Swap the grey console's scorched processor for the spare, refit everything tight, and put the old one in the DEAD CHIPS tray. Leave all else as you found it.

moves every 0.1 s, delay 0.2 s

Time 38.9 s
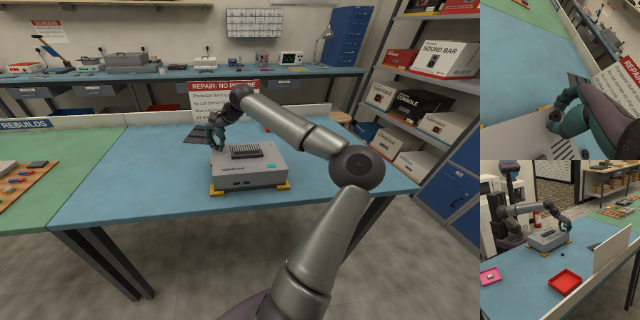C537 R476594398500600499421500561033t521517625i525565625m506567625r490542556l478542551e559559321 E476537

R487499509t495506499i499499500m501499500r500499509l501497509
R484499502t500515497i498495498m500495498l501498508
R483499495t504523496i498491498m500491497r500500504l500499504
R485499488t506525494i499493497m500492496r500500497l500501498
R488499483i500496499m500496498r500500497
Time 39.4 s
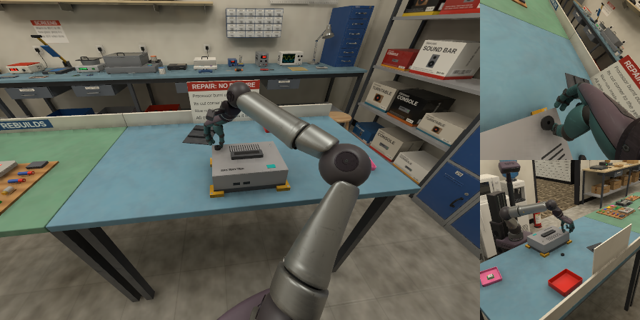C537 R473594401500600499421500561020t510526623i523561624m506562624r490541564l479539558e556561324 E476537

R495500482t503489504i501509502m500509503r500499503l501499503
R502499484t500484505r500500506
R508499487t499486504m500508503r500500505
R514500491t498489502l500500501
R518500497t497489502i500501500
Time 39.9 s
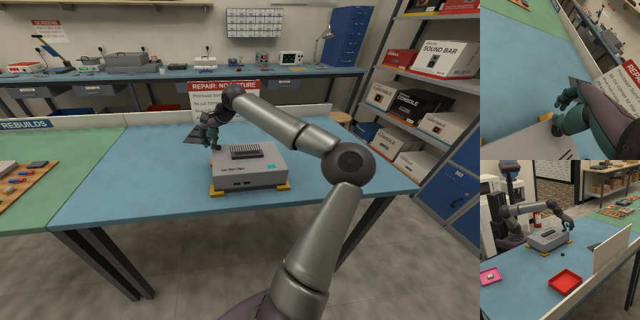C537 R471594396500600500421500561017t517534623i524566625m506567625r490540566l479539559e557558321 E476537

R519500504t495488502
R516500510t494490501
R513501516t492493501
R506501518t491498500
R498500517t493503499
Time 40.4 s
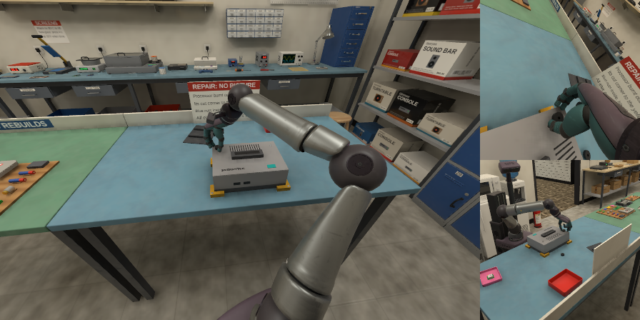C537 R476594397500600500421500561033t517519625i524567625m506567625r490540566l479539559e559559320 E476537

R491500512t496504499e490507514
R487500507t499505499
R485499501t501505500
R485499495t503506500
R486499489t505507500
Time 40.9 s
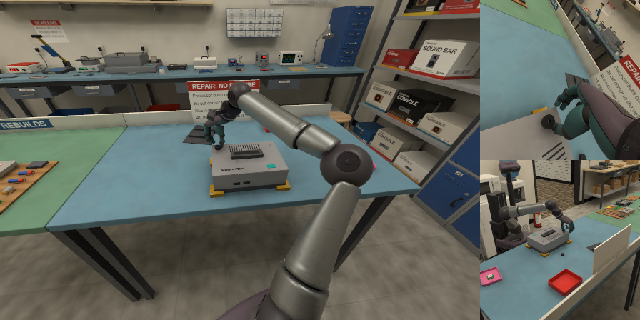C537 R474594401500600499421501561031t509521624i524567625m506567625r490540566l479539559e556561324 E476537

R489500484t508507500
R494500480
R499500479t510499501
R503501484t510492502
Rt508488502
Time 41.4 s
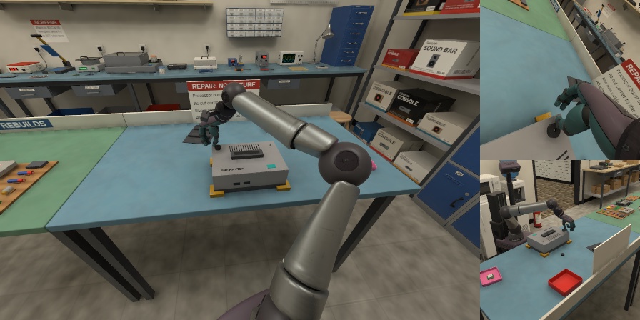C537 R470594397500600500420500561015t512537622i524567625m506567625r490540566l479539559e556558322 E476537

Rt505488502
R502500499t501490501
Rt497497501
Rt495499500
R501499499t495501500
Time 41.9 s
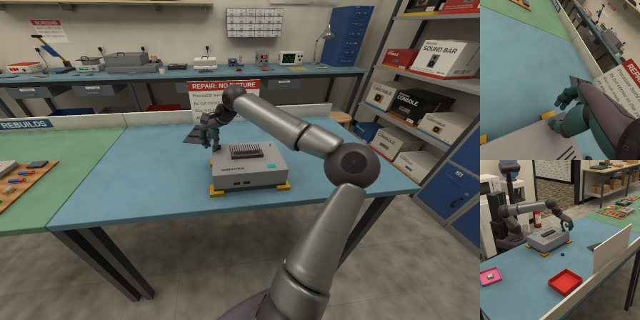C537 R471594395500600500421500561028t519524625i524567625m506567625r490540566l479539559e557558320 E476537

R506499498t495502500
R511499498t495502500
R516499501t495502500
R517499505t494500500
R516500511t492499500
R513500516t490498499
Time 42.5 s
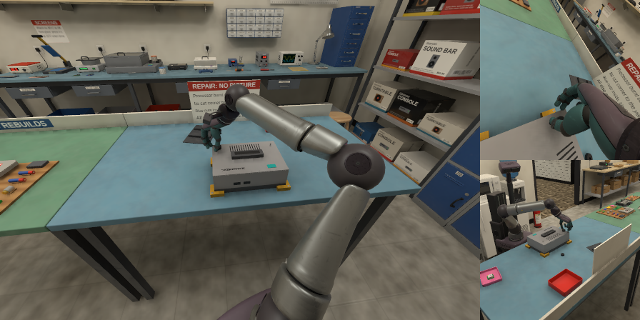C537 R474594395500600499421500561025t521527625i524567625m506567625r490540566l479539559e559558319 E476537

R507500518t488501499
R499500518t490506498e494508515
R491500513t495507498e491506514
R486499507t501504499e490504512
R485499500t505501500e490501506
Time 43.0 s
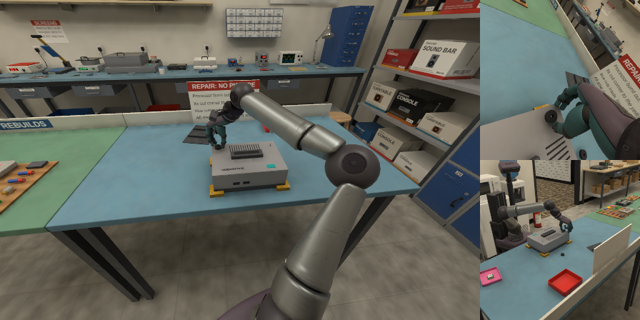C537 R476594401500600499421500561026t509526624i524567625m506567625r490540566l479539559e558560323 E476537

R485499494t506500501e492498502
R487499488t507500501e496496497
R489499483t509500501
R494500480t511499501
R500500479t512494502
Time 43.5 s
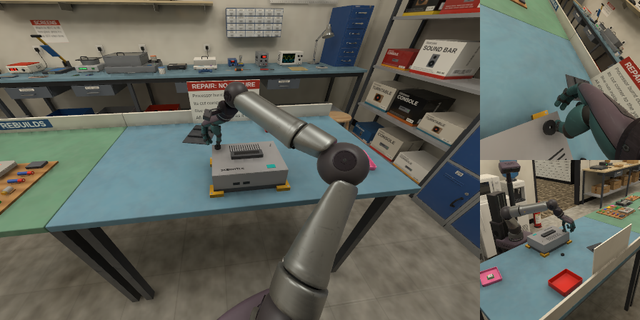C537 R471594400500600500421500561020t507532623i524567625m506567625r490540566l479539559e555560323 E476537

R508501483t511489503
R515501489t507487503
R518501497t502489502
R517500503t496498500
R513500509t495500500
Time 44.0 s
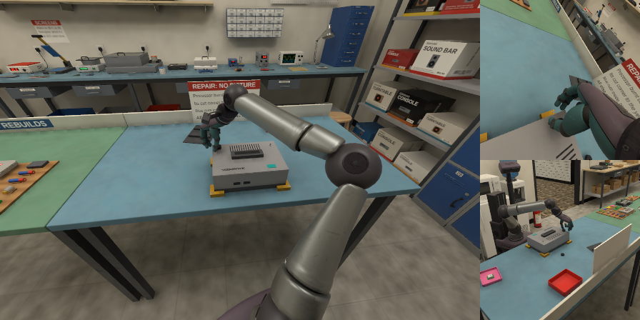C537 R474594395500600500421500561029t522523625i524567625m506567625r490540566l479539559e559558319 E476537

R509500513t494502500
R504500516t493503499
R498500517t492506499
R492500514t492509498
R486500509t495510498
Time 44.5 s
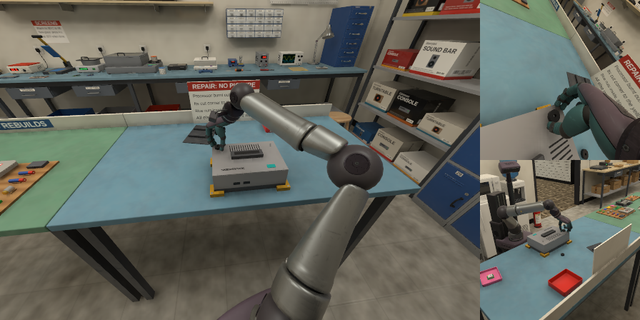C537 R476594399500600499421500561033t516519625i524567625m506567625r490540566l479539559e558560321 E476537

R484499501t499508499
R484499494t501505499
R487499488t503503500e498497498
R491500484t505500500
R497500482t506496502
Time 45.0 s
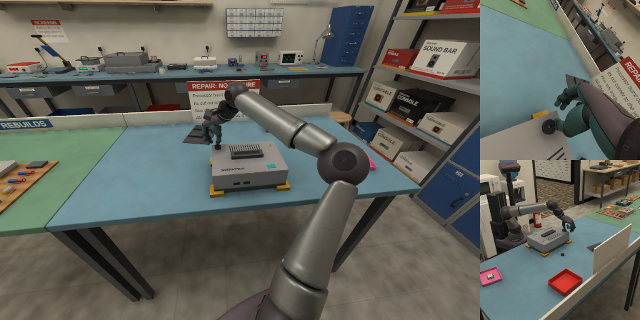C537 R471594400500600499421500561019t510533622i524567625m506567625r490540566l479539559e555560323 E476537

R504500483t506492502
R510500486t504490503
R516500490t501489502
R521499495t498490502
R524497498t496493501
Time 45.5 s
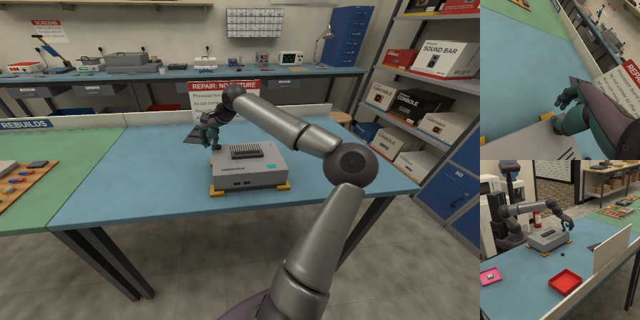C537 R472594395500600500421500561023t519529624i524567625m506567625r490540566l479539559e558558320 E476537

R519497499t496496500
Rt496499500
Rt499503499
R501499499t500508499i500496500m500495500
Rt500508499
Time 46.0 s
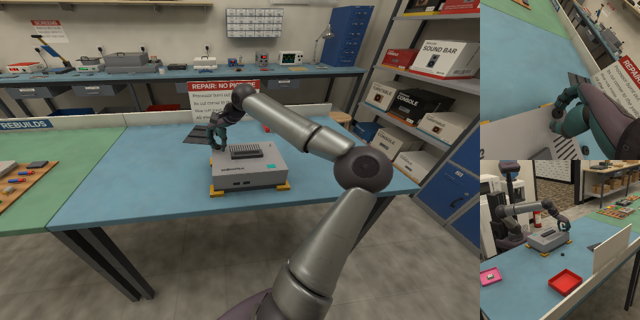C537 R478593394500600500421500561030t515522625i524567625m506567625r490540566l479539559e561558317 E476537

Rt500506500i500496500m500495500
Rt500504500i500501500m500499500
Rt500502500i500498500m500498499
Rt501510497i499494498m500494497r500500498l500501499
Rt501514495i499491497m500491496r500500497l501500497
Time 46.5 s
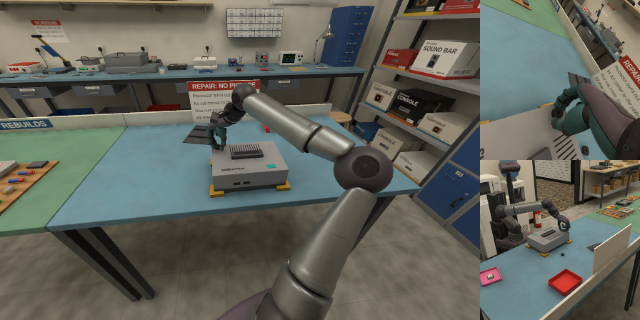C537 R478593395500600500421500561020t515529625i524565626m506564626r490540566l479539559e561558317 E476537

Rm500492497
R501499499500497500500t501514496i499491498m500492497r500500497l501500497
R500499499500481500500r500500497
R500499499500464500500t501514496l500500498e504536537
R500499499500458500500t501515495i498490497m499491497r500500497l500500498
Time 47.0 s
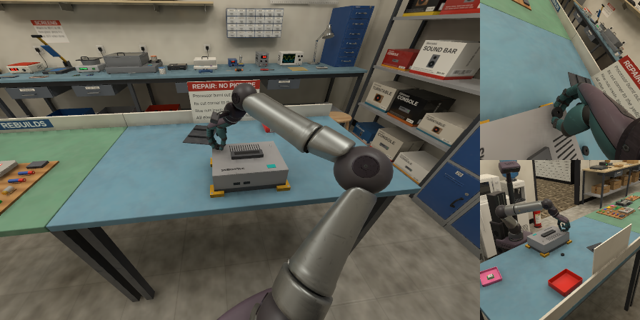C537 R478593395500600500416500554017t515531624i524563625m506562625r490540562l479539555e562559318 E476537

R501498499500461500500t502516495i498491497l500500498
R501497499500468500500r500501497l500501498
R501496499500473500500l500501498
R501497499500482500500
Rt502517495i498490497r499501498l500501499
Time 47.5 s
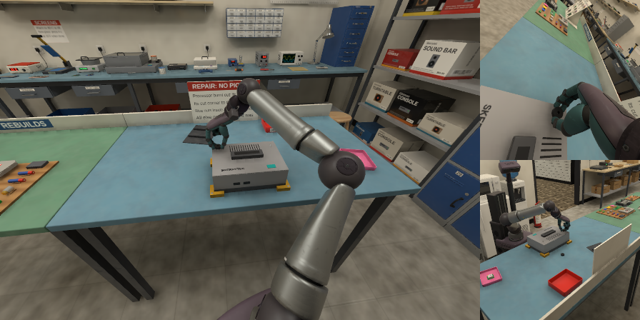C537 R478593394500600500401500512017t515531624i524563625m505562625r490541558l479540553e559571332 E476537

R500499499500496500500t501518494m500491496l500501499
hold
Ri498489497m500490496r500501499l500501499
hold
Rt502519494i498489496r500501499
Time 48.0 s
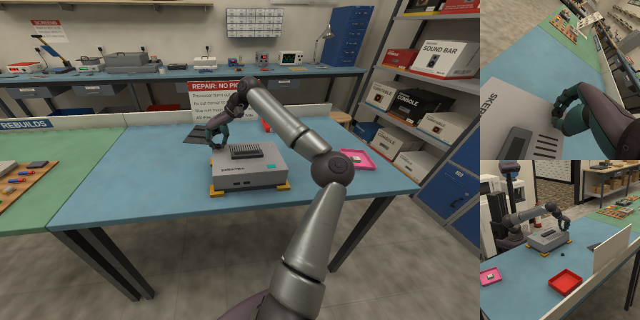C537 R478592395500600500400500503016t515531624i524563625m505562625r490542556l478541551e558573334 E476537

hold
Rr500501500
Rt501520493
R501498498
R501495498
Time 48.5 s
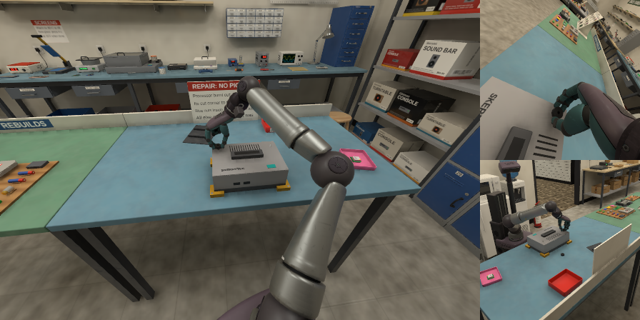C537 R478592395500600500400500503016t515531624i524563625m505562625r490543556l478542551e557573334 E476537

R501491500500502500500
R504489508500511500500
R507490517500522500500
R511494528500535500500e503486486
R514498535501544500500e503482483
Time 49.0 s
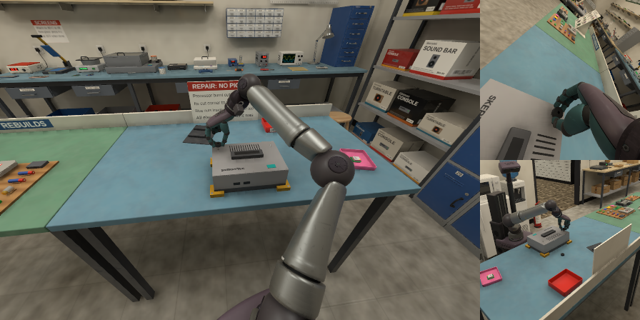C537 R479590397500600499401501516016t515531624i524563625m505562625r490543556l478542551e557571333 E476537

R516503540501550500500e500480481
R516507541501552500500
R516513542501553500500
R517518542501553500500
R516529542501552500500e476482494
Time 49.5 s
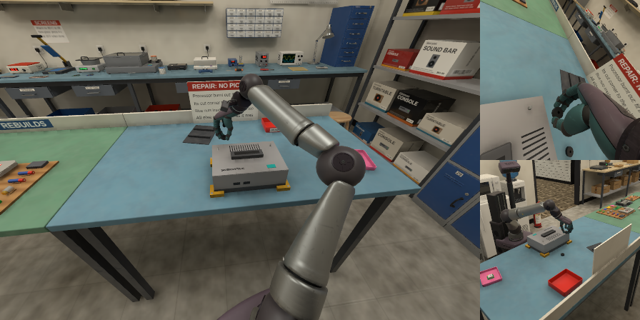C537 R484591412501600499427501568016t515531624i524563625m505562625r490543556l478542551e556563326 E476537

R516538540502549500500e474488501
R513544532502540500500e478495505
R509545522502529500500
R505541512501517500500
R503534506
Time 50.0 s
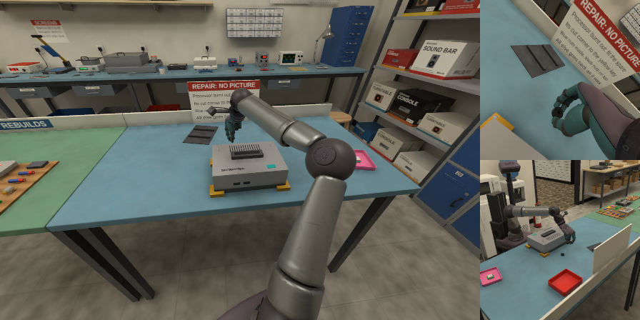C537 R490607427500600500482500598016t515531624i524563625m505562625r490543556l478542551e547558326 E476537

R501526502
R500519500
R500511499
R500506499
hold
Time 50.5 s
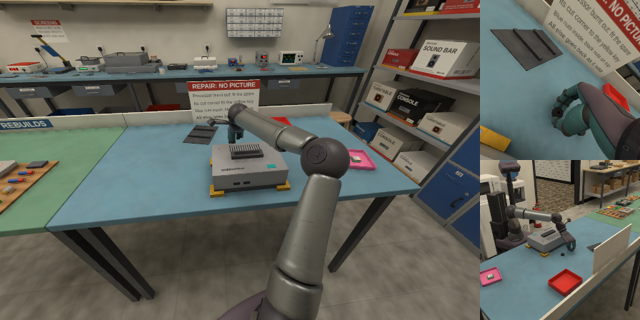C537 R490616428500600500486500599016t515531624i524563625m505562625r490543556l478542551e546559327 E476537

hold
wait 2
R500499499t501510497i499494498m500495498
R500499499500501500500t500501500i500499500m500499500
Rt500498500i500502500m500502500
Rt500496500i500504500m500504500
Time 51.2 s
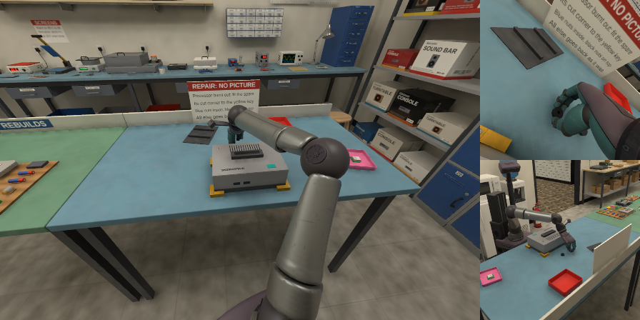C537 R490616428500600500486500599018t515530624i524563625m505562625r490543556l478542551e546559327 E476537

R501499499t500492500i500509500m500511500r500499502l500499501
R501496499t500491500i500509500m500511500r500500504l501498505
R501483499t500492500i500505500m501507500r500499505l500499504
R501466497t500498500r500499503l501498504e498496497
R503449490m501499500r500497504l500499504e499490490
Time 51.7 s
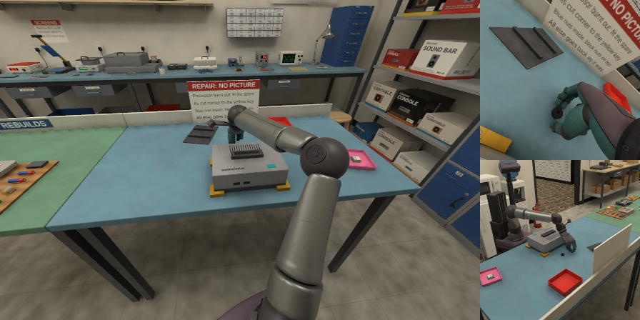C537 R490615428500600500487500599038t515520624i524573625m506574625r490543560l478540554e546559327 E476537

R506439481t500495500i500506500m500505500l501499504e501485482
R512440467m500506500r500499504
R516446453r500500502
R521458441r500500502l500500501
R523468435r500500501e515469433
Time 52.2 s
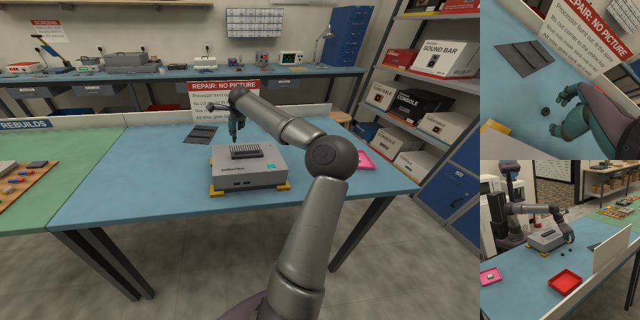C537 R493595420500600500487500599048t515515624i524578625m506579625r490540565l479539559e547552318 E476537

R523480433e512472429
R523489434e508476427
R521496437e503480428
R520500440e502486433
R515502455e502492451
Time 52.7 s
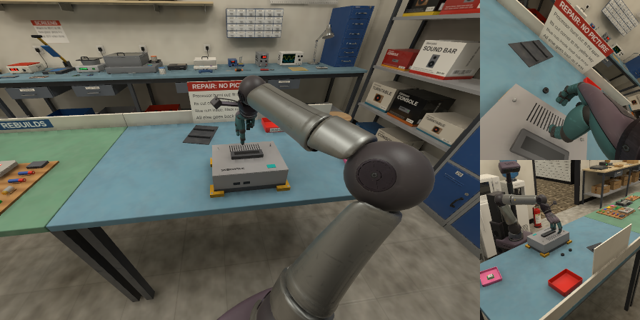C537 R502586395500600501487499599049t515515624i524579625m506579625r490540566l479539559e552541290 E476537

R509502472
hold
hold
hold
R501500499
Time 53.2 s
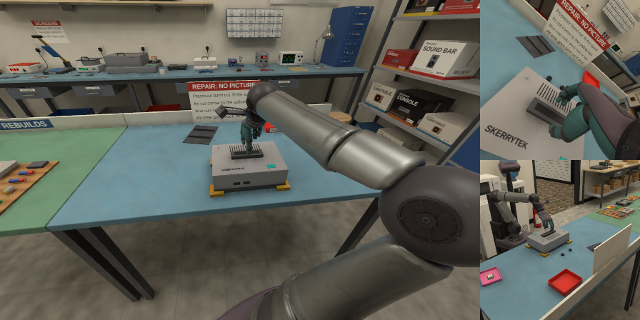C537 R506587384500600500487500599049t515515624i524579625m506579625r490540566l479539559e552539278 E476537

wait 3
R501508500
R501515500
R501520500
R500518499t500505500i500495500m500495500
R500514499
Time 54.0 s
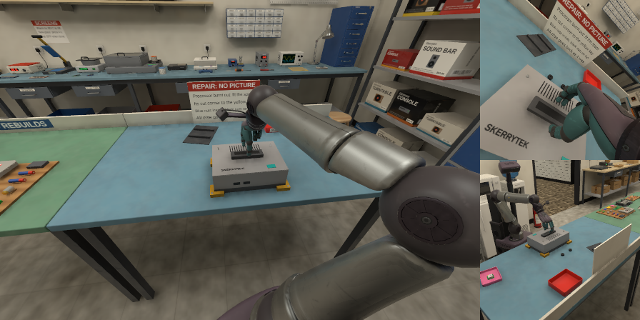C537 R506590384500600500487500599049t515515624i524579625m506579625r490540566l479539559e552539278 E476537

R500509499t500505500i500495500m500495500
R501505500t500504500i500495500m500495500
Rt500503500i500495500m500495500
Rt500503500i500495500m500495500
R500500499t500503500i499500500m500500499
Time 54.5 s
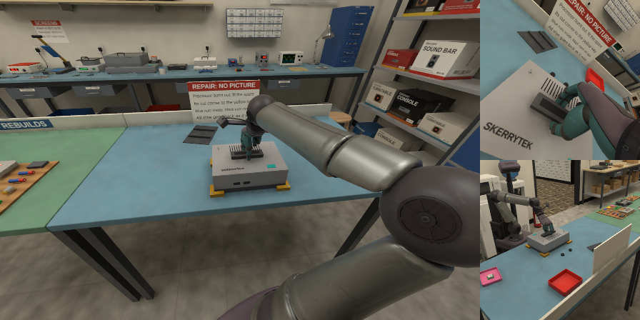C537 R506594384500600500487500599036t515521624i524572625m506572626r490540566l479539559e552539278 E476537

Rt501500500i499499500m500499500
Rt501514497i499493498m500493497r500501499l500500499
Rt503528491i499485496m499485495r500500497l501500497
Rt504537486i498480494m499481492
Rr500500497
Rt504536486i497480494m499481493r500500497l501501497
hold
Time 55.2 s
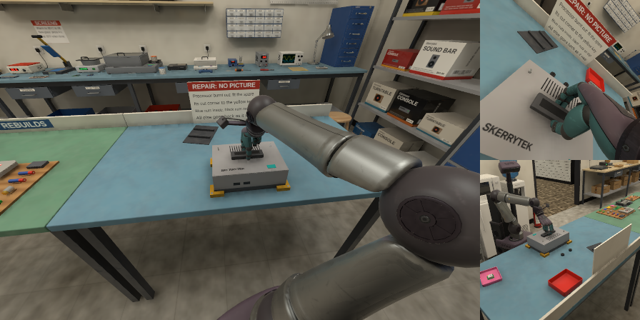C537 R506594384500600500487500599030t515524624i524569625m506569625r490540563l479539557e552539278 E476537

Rr500500497
R501494499r500500497l500500498
R501489499
R501482499
R500476499t504537485r499501498l500501498
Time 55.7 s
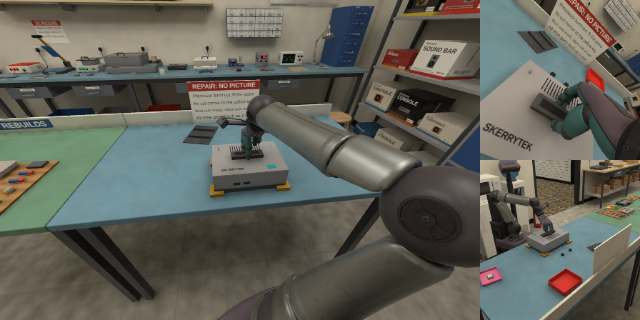C537 R506593384500600500487500599030t514524624i523569625m506569625r491540559l479540553e553539278 E476537

R500466499
R500456499
R500449499r500502499l500501499
R500451499
R500464499
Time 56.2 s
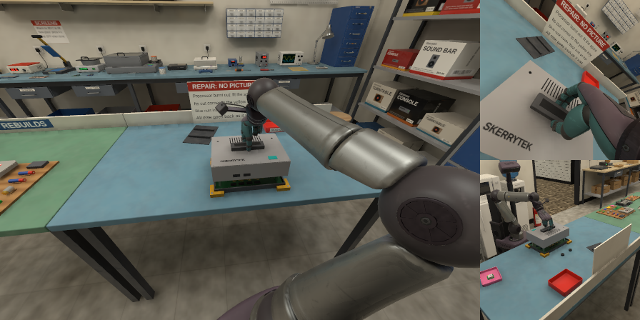C537 R506580384500600500487500599030t514524624i523569625m506569625r490541556l479541551e552539278 E476537

hold
hold
hold
hold
hold
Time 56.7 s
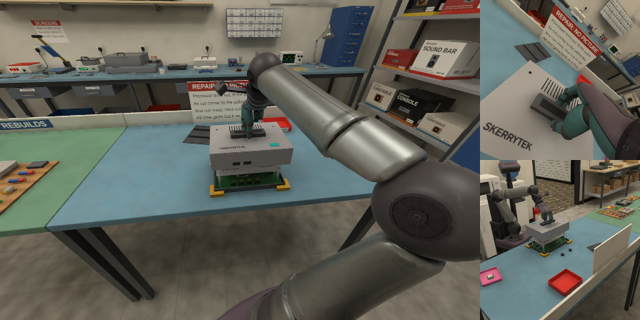C537 R506572384500600500487500599030t514524624i523569625m506569625r490542556l478542551e550538279 E476537

hold
R487490497
R472483496
R451478493500499500500
R436479491e469494515
R426483490e470496520
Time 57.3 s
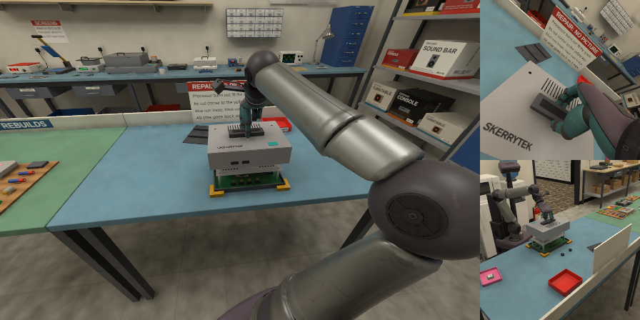C537 R501569384500600500487500599030t514524624i523569625m506569625r490542556l478542551e546537280 E476537

R422488489e473499528
R421494489t503536485r500501500e476502534
R421500489e476506540
R421508489e474508542
R422516489e471511542
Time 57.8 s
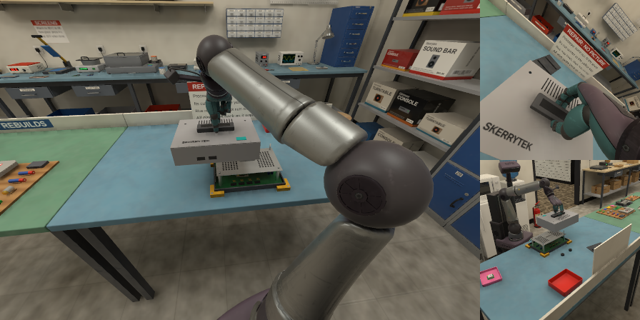C537 R473564380500600500487500599030t514524624i523569625m506569625r490543556l478542551e536537291 E476537

R425526489500499501500e469511539
R430536489e470512535
R441548490e474511529
R453556492e479511524
R468557494e487509517
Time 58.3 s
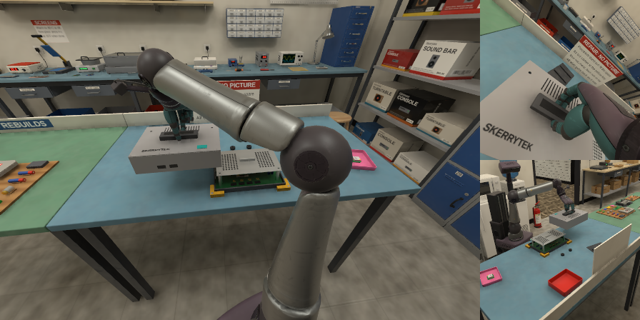C537 R444573376500600499486501599030t514524624i523569625m506569625r490543556l478542551e525541306 E476537

R480552496e492507512
R490542497e497504508
R496532498e499503506
R500524499
R501518499
